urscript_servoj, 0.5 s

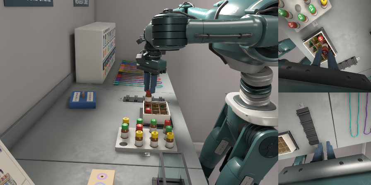R joints 107 67 -117 129 -92 78 -120, 344 -266 139, -1 0 -100, -1 -100 0, 13. L joints 88 19 -97 108 -94 83 -46, 375 16 126, 0 0 -100, 71 -70 0, 20. Torso joints 468. Base. Camera 414 942 426, 0 -95 -32, -100 -2 5
servoj([1.8598, 1.1769, -2.0346, 2.2464, -1.6034, 1.3573, -2.0889]) # right
rq_move(224) # right
servoj([1.5414, 0.3388, -1.6981, 1.8842, -1.6427, 1.4491, -0.7958]) # left
rq_move(210) # left
set_torso([0.468])
set_base([0.000, 0.000, 0.0000])

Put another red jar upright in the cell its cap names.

servoj([1.4621, 0.3295, -1.7622, 1.8523, -1.7378, 1.3837, -0.7989]) # left
rq_move(255) # left
